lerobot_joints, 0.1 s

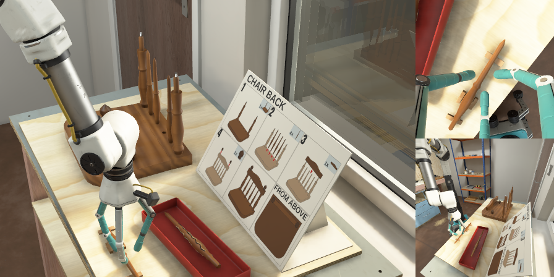R joints 36 110 -124 85 -11 21 -46, -1 -742 60, -1 -1 -100, -71 71 0, 35, tips 0 -24 200, 21 12 200, -21 12 199. Torso joints 493. Base. Camera -964 -1198 1018, 81 23 -54, 27 -96 0
{"j1.pos": 36.4, "j2.pos": 109.6, "j3.pos": -124.2, "j4.pos": 84.7, "j5.pos": -10.9, "j6.pos": 20.5, "j7.pos": -45.6, "grip.pos": 20, "thumb_x.pos": 0.0, "thumb_y.pos": -24.4, "thumb_z.pos": 199.6, "index_x.pos": 21.0, "index_y.pos": 11.7, "index_z.pos": 199.6, "middle_x.pos": -20.7, "middle_y.pos": 11.9, "middle_z.pos": 199.5, "t1.pos": 492.9, "forward.pos": 0.0, "left.pos": 0.0, "turn_left.pos": 0.0}

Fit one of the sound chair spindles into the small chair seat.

{"j1.pos": 36.9, "j2.pos": 109.1, "j3.pos": -124.9, "j4.pos": 84.5, "j5.pos": -10.6, "j6.pos": 20.1, "j7.pos": -45.9, "grip.pos": 20, "thumb_x.pos": 0.0, "thumb_y.pos": -24.6, "thumb_z.pos": 199.7, "index_x.pos": 21.2, "index_y.pos": 11.7, "index_z.pos": 199.6, "middle_x.pos": -20.8, "middle_y.pos": 11.9, "middle_z.pos": 199.4, "t1.pos": 492.9, "forward.pos": 0.0, "left.pos": 0.2, "turn_left.pos": 0.0}
